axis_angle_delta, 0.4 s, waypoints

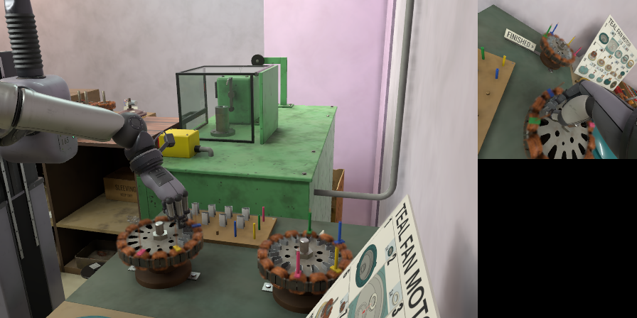R 491 -266 88, 7 16 -98, 77 -64 -5, 1, tips 13 29 105, 13 48 105, 6 37 59, -8 35 53. Base. Camera 712 -982 449, -13 94 -31, 99 13 -3

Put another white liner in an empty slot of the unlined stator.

position: 0.1 0.0 -0.4; gripper: 0.0; thumb: 0.1 0.3 -0.1; index: 0.0 -0.2 -0.1; middle: 0.0 0.0 0.0; ring: 0.0 0.0 0.0
base: 0.0 0.0 0.0
